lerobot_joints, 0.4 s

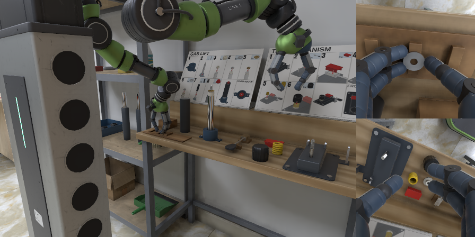R joints 25 -15 121 -23 -74 -145, 371 -400 264, 0 0 -100, -50 86 0, 30, tips 0 -24 145, 12 23 147, -12 23 147. L joints -23 5 60 -36 -84 -56, 414 152 23, 0 0 -100, -2 100 0, 20, tips 0 19 146, 12 -18 147, -12 -18 147. Torso joints 817. Base. Camera -340 -568 337, 75 61 -24, 63 -78 -1
{"right_j1.pos": 24.7, "right_j2.pos": -14.6, "right_j3.pos": 121.2, "right_j4.pos": -22.8, "right_j5.pos": -73.5, "right_j6.pos": -144.9, "right_grip.pos": 23, "right_thumb_x.pos": 0.0, "right_thumb_y.pos": -24.1, "right_thumb_z.pos": 145.2, "right_index_x.pos": 11.5, "right_index_y.pos": 22.6, "right_index_z.pos": 146.7, "right_middle_x.pos": -11.5, "right_middle_y.pos": 22.6, "right_middle_z.pos": 146.7, "left_j1.pos": -22.6, "left_j2.pos": 4.9, "left_j3.pos": 59.6, "left_j4.pos": -36.2, "left_j5.pos": -84.4, "left_j6.pos": -55.9, "left_grip.pos": 16, "left_thumb_x.pos": 0.0, "left_thumb_y.pos": 18.8, "left_thumb_z.pos": 145.8, "left_index_x.pos": 11.5, "left_index_y.pos": -18.1, "left_index_z.pos": 146.9, "left_middle_x.pos": -11.5, "left_middle_y.pos": -18.1, "left_middle_z.pos": 146.6, "t1.pos": 816.9, "forward.pos": 0.0, "left.pos": 0.0, "turn_left.pos": 0.0}

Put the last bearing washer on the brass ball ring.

{"right_j1.pos": 24.7, "right_j2.pos": -14.5, "right_j3.pos": 121.1, "right_j4.pos": -22.8, "right_j5.pos": -73.6, "right_j6.pos": -144.9, "right_grip.pos": 24, "right_thumb_x.pos": 0.0, "right_thumb_y.pos": -24.3, "right_thumb_z.pos": 145.2, "right_index_x.pos": 11.5, "right_index_y.pos": 22.9, "right_index_z.pos": 146.8, "right_middle_x.pos": -11.5, "right_middle_y.pos": 22.9, "right_middle_z.pos": 146.8, "left_j1.pos": -22.6, "left_j2.pos": 5.2, "left_j3.pos": 58.5, "left_j4.pos": -36.1, "left_j5.pos": -83.9, "left_j6.pos": -55.6, "left_grip.pos": 2, "left_thumb_x.pos": 0.0, "left_thumb_y.pos": 7.6, "left_thumb_z.pos": 141.3, "left_index_x.pos": 11.5, "left_index_y.pos": -10.5, "left_index_z.pos": 143.9, "left_middle_x.pos": -11.5, "left_middle_y.pos": -10.5, "left_middle_z.pos": 143.6, "t1.pos": 816.6, "forward.pos": 0.1, "left.pos": 0.0, "turn_left.pos": 0.0}
